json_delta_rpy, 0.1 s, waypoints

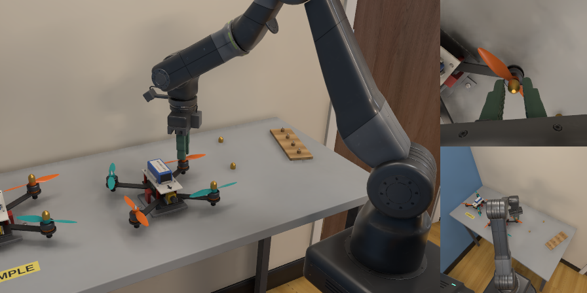R 540 214 78, 0 0 -100, 70 -71 0, 22. Camera -379 734 624, 74 -51 -45, -56 -83 3

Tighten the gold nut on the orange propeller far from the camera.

{"arm": {"position": {"x": 0.1, "y": 0.6, "z": 0.6}, "rotation": {"roll": 0.0, "pitch": 0.1, "yaw": 52.6}}}
